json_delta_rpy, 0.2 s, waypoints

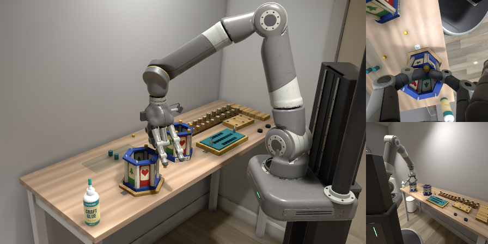R 482 -151 146, -1 1 -100, -42 91 1, 6, tips 0 -16 158, 30 125 157, 0 14 160, -30 120 161. Base. Camera 524 1062 788, -10 -91 -40, -100 9 4

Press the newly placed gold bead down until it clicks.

{"arm": {"position": {"x": 0.0, "y": 0.1, "z": -0.1}, "grip": 0.00, "thumb": {"thumb_x": 0.0, "thumb_y": 3.5, "thumb_z": 0.0}, "index": {"index_x": 0.0, "index_y": 0.4, "index_z": -0.3}, "middle": {"middle_x": 0.0, "middle_y": -4.0, "middle_z": 0.5}, "ring": {"ring_x": 0.0, "ring_y": 4.6, "ring_z": -3.9}}}
